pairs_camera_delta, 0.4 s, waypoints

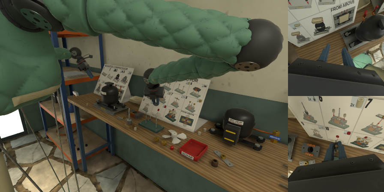R 74 41 985, 16 68 72, 95 10 -30, 14. L -421 -156 1292, 48 81 34, 16 30 -94, 39. Base. Camera 459, 0 -95 -31

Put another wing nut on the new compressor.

R: position x=-53 y=-5 z=+42 rotation rx=+0.3 ry=-24.0 rz=-8.0 grip=-14 | L: position x=+0 y=+0 z=+0 | base forward=+0 left=+0 turn_left=+0.0
